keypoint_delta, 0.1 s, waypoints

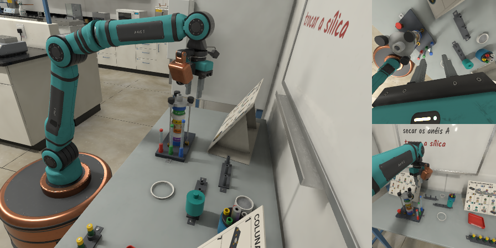R 48 287 753, 0 100 0, 78 0 -63, 39. Camera 588, 3 49 87, 100 -7 0

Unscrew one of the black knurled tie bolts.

R497496561528500525472501477
